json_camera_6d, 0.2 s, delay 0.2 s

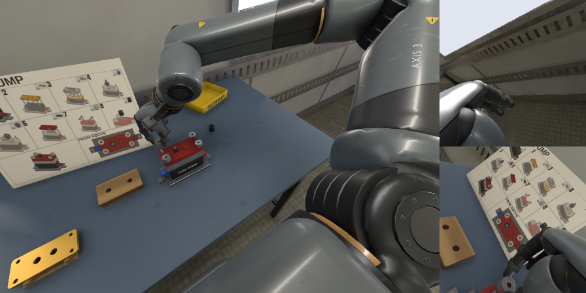R -167 -18 450, 0 67 74, -87 -37 33, 6, tips 16 31 123, 25 61 124, 6 45 63, -14 43 56. L -620 295 104, -1 67 74, 97 17 -14, 96, tips 17 13 122, 29 -106 123, 6 -107 125, -18 -107 121. Base. Camera 1285, 0 -67 -74
{"right": {"position": [-0.167, -0.018, 0.450], "rotation": [-0.490, 0.646, -0.586, -0.872, -0.366, 0.326], "gripper": 0.006, "thumb": [0.016, 0.031, 0.123], "index": [0.025, 0.061, 0.124], "middle": [0.006, 0.045, 0.063], "ring": [-0.014, 0.043, 0.056]}, "left": {"position": [-0.620, 0.295, 0.104], "rotation": [0.226, -0.722, 0.655, 0.974, 0.174, -0.144], "gripper": 0.096, "thumb": [0.017, 0.013, 0.122], "index": [0.029, -0.106, 0.123], "middle": [0.006, -0.107, 0.125], "ring": [-0.018, -0.107, 0.121]}, "base": [0.000, 0.000, 0.000]}

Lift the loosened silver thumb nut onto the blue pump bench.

{"right": {"position": [-0.145, -0.045, 0.445], "rotation": [-0.873, 0.361, -0.329, -0.489, -0.647, 0.586], "gripper": 0.000, "thumb": [0.022, 0.053, 0.115], "index": [0.023, 0.039, 0.114], "middle": [0.006, 0.045, 0.064], "ring": [-0.013, 0.043, 0.056]}, "left": {"position": [-0.620, 0.295, 0.103], "rotation": [0.226, -0.722, 0.654, 0.974, 0.174, -0.144], "gripper": 0.096, "thumb": [0.017, 0.013, 0.122], "index": [0.029, -0.106, 0.123], "middle": [0.006, -0.107, 0.125], "ring": [-0.018, -0.107, 0.121]}, "base": [0.000, 0.000, 0.000]}
